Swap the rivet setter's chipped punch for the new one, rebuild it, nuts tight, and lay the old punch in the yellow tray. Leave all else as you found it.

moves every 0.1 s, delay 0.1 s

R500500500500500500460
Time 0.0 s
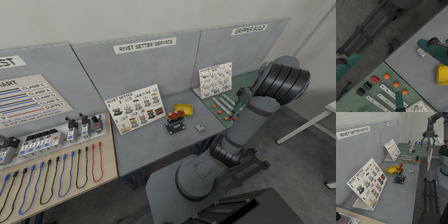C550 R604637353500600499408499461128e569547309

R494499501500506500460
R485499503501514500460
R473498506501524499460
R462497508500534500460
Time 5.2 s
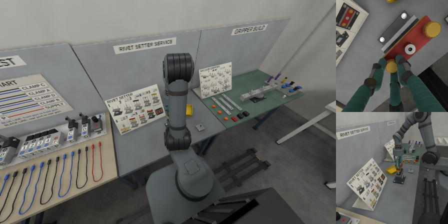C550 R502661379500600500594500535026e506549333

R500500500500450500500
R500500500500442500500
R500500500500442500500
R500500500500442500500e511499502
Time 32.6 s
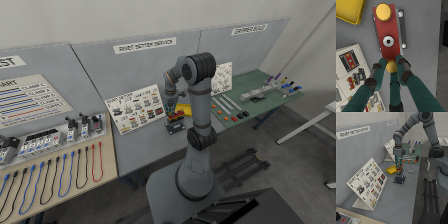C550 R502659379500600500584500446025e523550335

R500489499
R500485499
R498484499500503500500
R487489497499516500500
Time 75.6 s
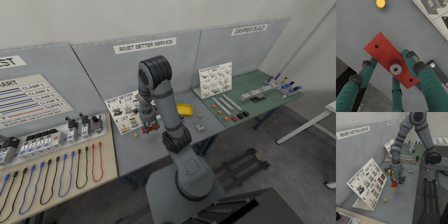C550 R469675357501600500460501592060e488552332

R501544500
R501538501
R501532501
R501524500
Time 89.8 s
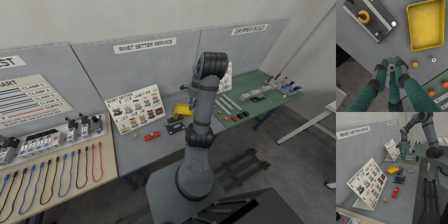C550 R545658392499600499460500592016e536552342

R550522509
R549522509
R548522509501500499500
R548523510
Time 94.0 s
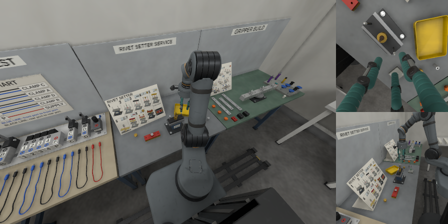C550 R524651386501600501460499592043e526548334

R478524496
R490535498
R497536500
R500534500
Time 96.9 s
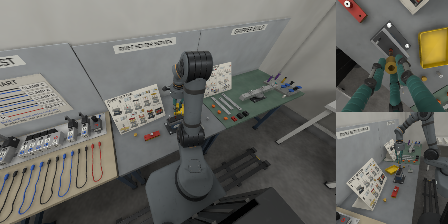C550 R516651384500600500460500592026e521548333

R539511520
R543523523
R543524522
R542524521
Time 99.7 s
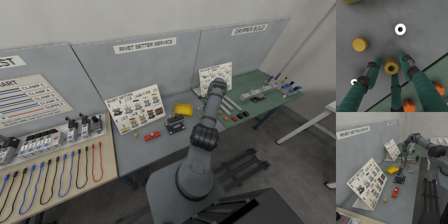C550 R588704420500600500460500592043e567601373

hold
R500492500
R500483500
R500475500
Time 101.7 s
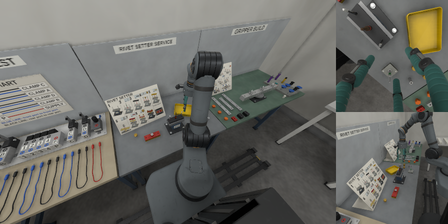C550 R533654391501600501460499592076e531551341

R456486477
R466506482
R477526488
R488535495499500501500
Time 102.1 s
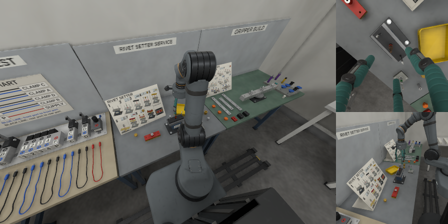C550 R517652383501600501460500592076e522547332

R496534499
R500532499
R501531500
R500529500
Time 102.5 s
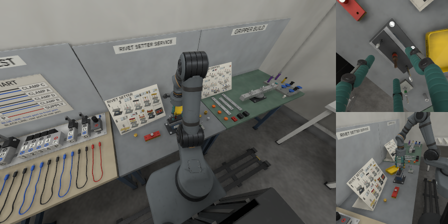C550 R515668381500600500460500592076e519550340

R500526501
R500520500
R500514500
hold
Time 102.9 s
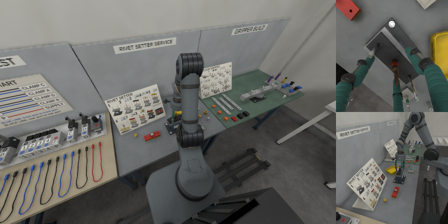C550 R515678381500600500460500592076e518555348

R500501500
hold
R500500500500500500474
hold
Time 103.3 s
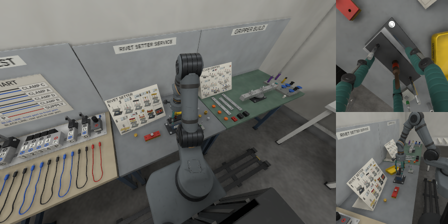C550 R515679381500600500460500592076e518555349

hold
hold
hold
hold
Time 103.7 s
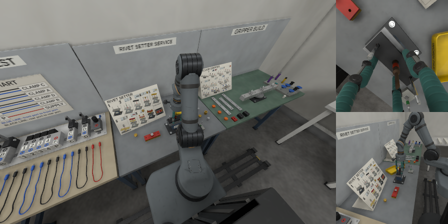C550 R515679381500600500460500592061e518555350

hold
hold
hold
hold
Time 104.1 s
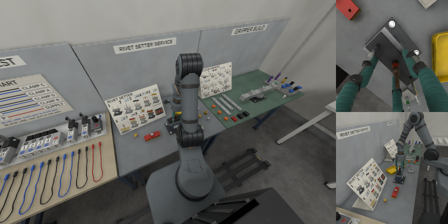C550 R515679381500600500460500592060e518555350

R500491500
R500482500
R500475500
R500471500e507489480
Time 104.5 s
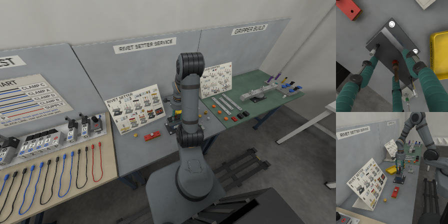C550 R515674381500600500460500592060e518554346

R500469500
R500469500
R500470500
R498472498
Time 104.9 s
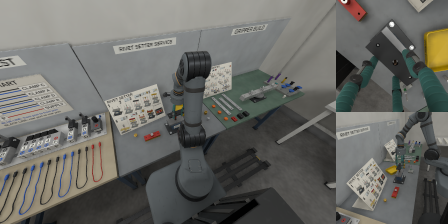C550 R515663381500600500460500592060e520549337

R487478491
R475486484
R464495477
R458501474
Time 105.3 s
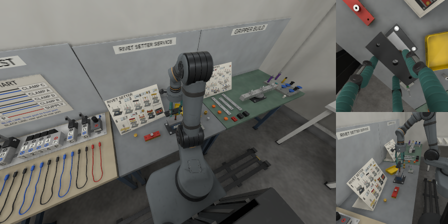C550 R509654378500600500460500592060e518547329

R457504473
R457505472
R457505472
R457504472
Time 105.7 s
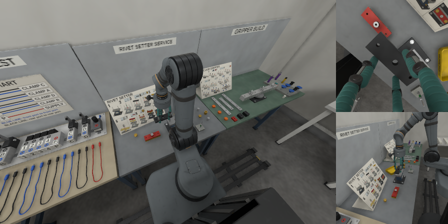C550 R488656365501600500460500592060e509546323

R457504472
R457504472
R457504472
R457504472
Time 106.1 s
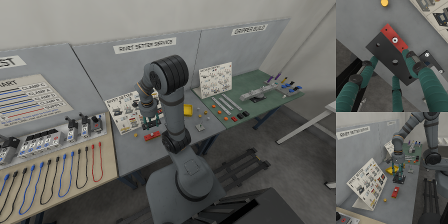C550 R469658353501600500460500592060e498546318

R457504472
R458505472
R459510473
R460515474
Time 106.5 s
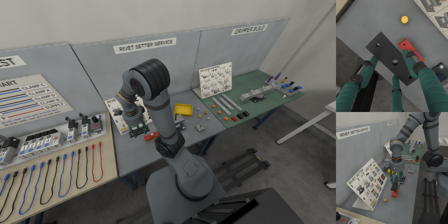C550 R451661341501600500460500592060e486547314

R463523477
R469531480
R476538485
R483543490500500502500
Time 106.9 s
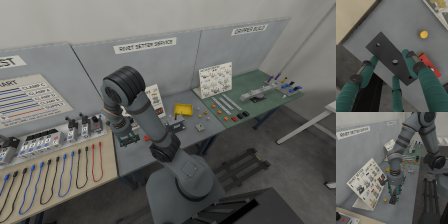C550 R435674331501600500460500592060e468551313

R491544495
R497542498
R500537500
R501532501
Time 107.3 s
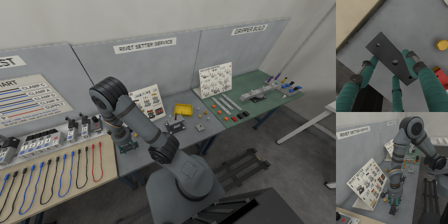C550 R431694328500600500460500592060e451563318

R502523501
R502516501
R501511500
R500509500500500500516
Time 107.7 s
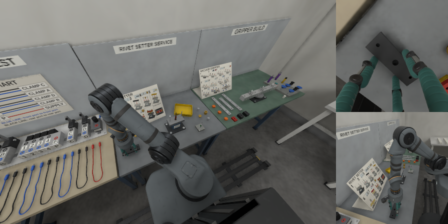C550 R432704329500600500460500592060e444571322

R500505500
hold
hold
hold
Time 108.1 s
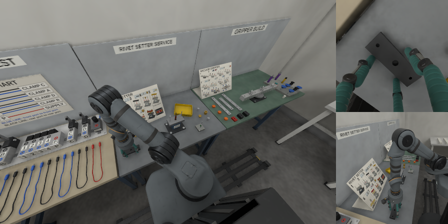C550 R431706329500600500460500592076e442574323

hold
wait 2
R500491500
R500481500
R500471500
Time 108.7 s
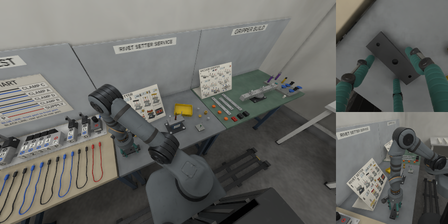C550 R432703329500600500460500592076e443572323

R502466501500500500460
R512467507500500499460
R523470515500500499460
R533474523500500500460
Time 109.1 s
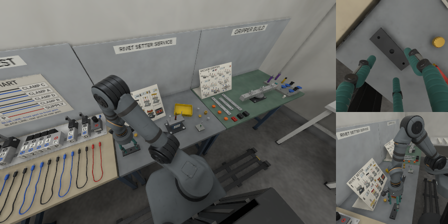C550 R435689331500600501460499592067e453562319

R539477527499500500464
R542478528499500499500
R542479528
R542479528e545489508
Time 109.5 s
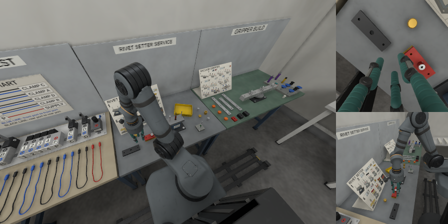C550 R449680340499600500460500592036e471553323

R542478528e544490506
R541478529e541491503
R541479528e537493502
R541479528e535494501
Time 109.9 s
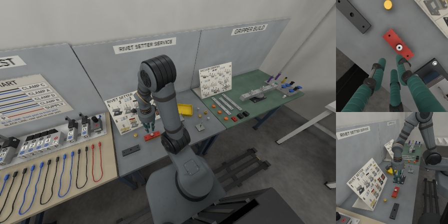C550 R469668354499600500460500592027e490548325

R541478528e533496501
R541478528e530497501
R542478528e528498502
R541479528
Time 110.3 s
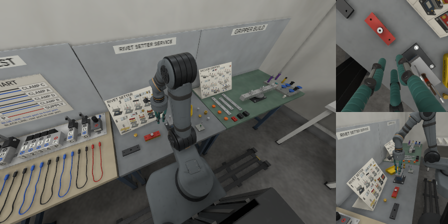C550 R488659366499600500460500592027e506546325

R541479528
R541481528
R540486528
R532506523
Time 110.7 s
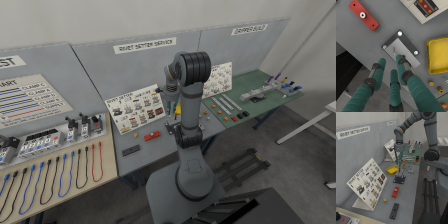C550 R506650378499600500460500592027e516546327

R522527516501500499500
R511536508
R502536502
R499533500
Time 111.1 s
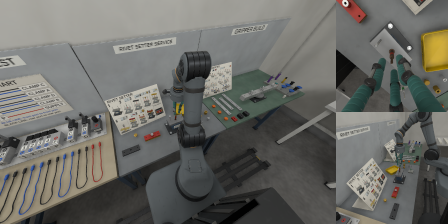C550 R514661383500600499460500592027e520549337

R499531500
R499524500
R499516500
R500507500
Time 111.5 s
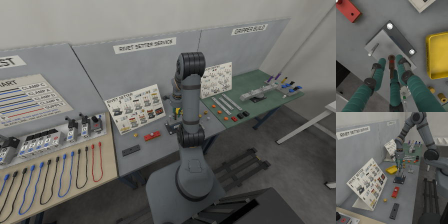C550 R514672383500600500460500592027e519553345

R500502499
hold
R500500500500500500473
hold
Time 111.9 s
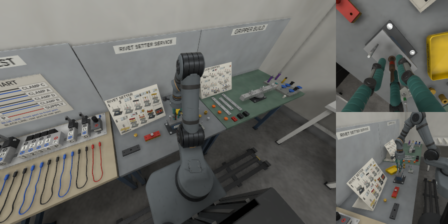C550 R514674383500600500460500592027e518554347

hold
hold
hold
hold
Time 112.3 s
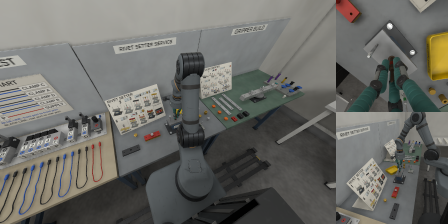C550 R514674383500600500460500592011e518554347

hold
hold
hold
hold
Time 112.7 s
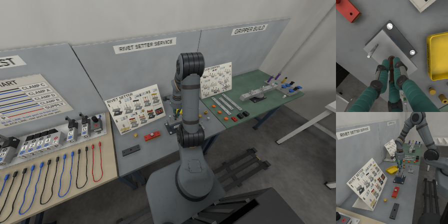C550 R514674383500600500460500592011e518554347

R500490500
R500481500
R500475500
R500472500
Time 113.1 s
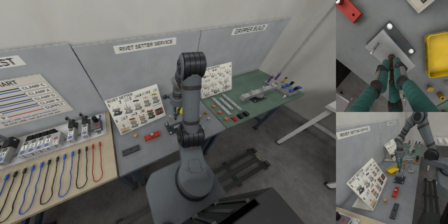C550 R514668383500600500460500592011e519552344

R500470500
R500471499
R500471499
R500471501500500500500
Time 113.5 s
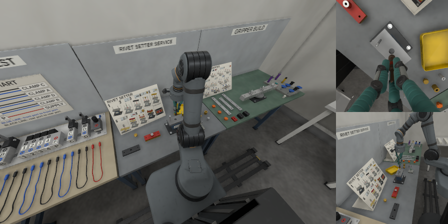C550 R514655383500600501460499592011e520548335

R502473505505498502500
R504479511509495505500
R508495519512494507500
R512512527513494508500
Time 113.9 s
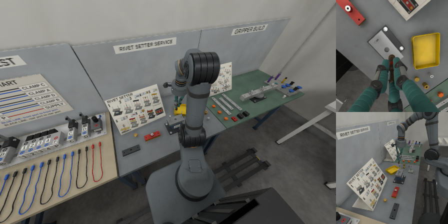C550 R515645386497600508457491590011e523546327

R514523532514493508500
R514526533514493508500
R514524530513494508500e534509521
R514522527513495508500e539513521
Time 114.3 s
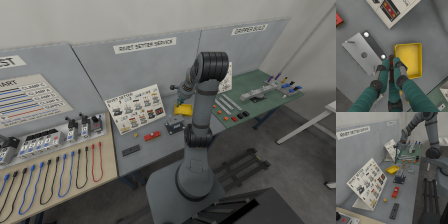C550 R520655400482594528450467580011e532548332

R514521525512495508500e539517519
R514521525511495508500
R513521526511495508500
R515523528512494509500
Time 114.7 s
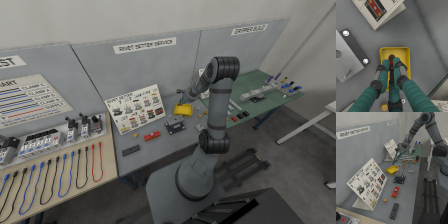C550 R525664410471587539448451571011e547555342

R515524530513493510500
R515525531513494511500
R514526528512495510500
R510525519510496508500
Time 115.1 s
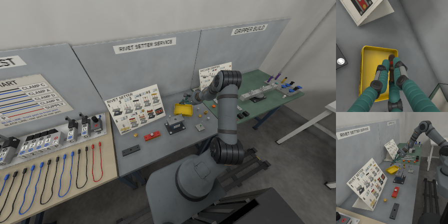C550 R532676424453573550451431554011e562572350

R505521509507497506500
R502513503504499503500
hold
R499501499500500500500
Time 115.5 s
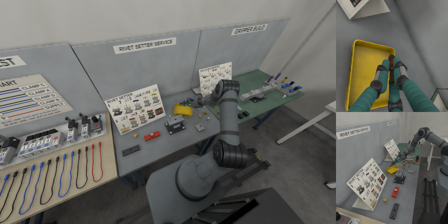C550 R534683428446564555455423545011e569587355

R499500499
R500501500
R501508502
R502516503
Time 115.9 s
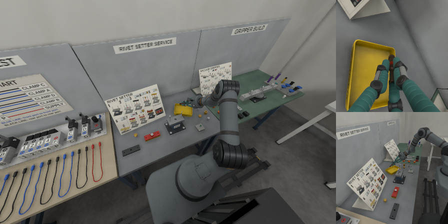C550 R534684428446564555455423546011e569587355

R502523503
R502525502
R501522500
R500517500
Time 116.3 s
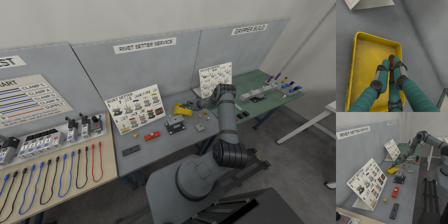C550 R535694429446564554455423545011e570595358

R500512500
R500509500500500500518
hold
R500501500
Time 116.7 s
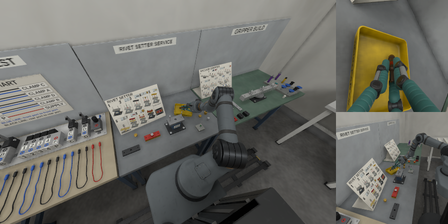C550 R535699429446564554455423545011e570600360

R500500500
hold
hold
hold
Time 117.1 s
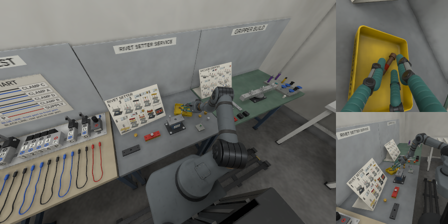C550 R535699429446564554455423545029e570600360

hold
R502489498
R504478496
R506468493
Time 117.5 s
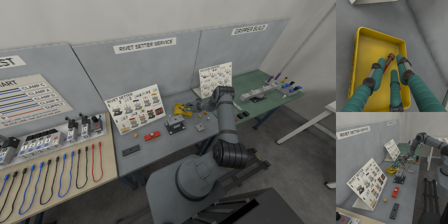C550 R535696428446564555455423545029e570599359

R507463491499500499500
R512468484494503495500
R518478476488506490500
R523486467485508487500
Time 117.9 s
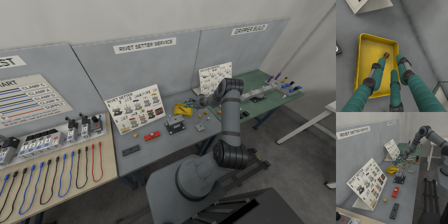C550 R540682423452570553452429551029e570583352

R526492461484509487500
R529495458482509487500
R529496458481509487500
R526496461482508488500
